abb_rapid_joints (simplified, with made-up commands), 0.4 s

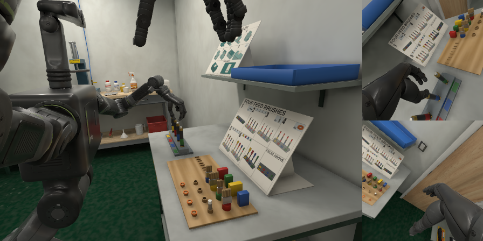R joints 153 72 -85 94 -81 115 -156, 324 -423 498, 1 0 -100, 100 -1 1, 96, tips 15 -12 123, 21 106 124, 4 106 125, -13 107 122, -28 104 102. L joints 37 65 -12 118 78 -81 3, 439 313 179, 4 0 -100, -85 52 -3, 19, tips 15 -29 125, 24 -64 126, 6 -64 126, -10 -40 66, -22 -39 60. Torso joints 252. Base. Camera 255 -701 462, 19 94 -28, 97 -22 -7
T_ROB_R: MoveAbsJ [153.5,72.2,-85.2,93.8,-81.4,114.8,-155.9], v10, fine, tool0;
T_ROB_R: g_MoveTo 96.0;
T_ROB_R: Set_thumb [15.0,-12.0,123.1];
T_ROB_R: Set_index [21.1,105.7,124.2];
T_ROB_R: Set_middle [4.0,106.3,125.3];
T_ROB_R: Set_ring [-12.5,106.7,121.6];
T_ROB_R: Set_little [-28.1,104.4,102.2];
T_ROB_L: MoveAbsJ [37.4,65.1,-11.6,118.3,77.8,-81.4,3.2], v10, fine, tool0;
T_ROB_L: g_MoveTo 19.4;
T_ROB_L: Set_thumb [14.8,-29.5,124.8];
T_ROB_L: Set_index [24.2,-64.0,125.7];
T_ROB_L: Set_middle [6.2,-63.6,125.6];
T_ROB_L: Set_ring [-10.1,-40.1,66.0];
T_ROB_L: Set_little [-21.7,-38.6,59.8];
Set_torso [252.0];
Set_base [0.0,0.0,0.0];

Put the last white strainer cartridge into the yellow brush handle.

T_ROB_L: MoveAbsJ [49.1,51.1,-25.5,123.8,69.4,-87.9,11.8], v300, fine, tool0;
T_ROB_L: Set_thumb [14.9,-29.4,124.7];
T_ROB_L: Set_index [24.2,-64.1,125.7];
T_ROB_L: Set_middle [6.2,-63.7,125.6];
T_ROB_L: Set_ring [-10.2,-40.2,65.6];
T_ROB_L: Set_little [-21.5,-38.6,59.9];
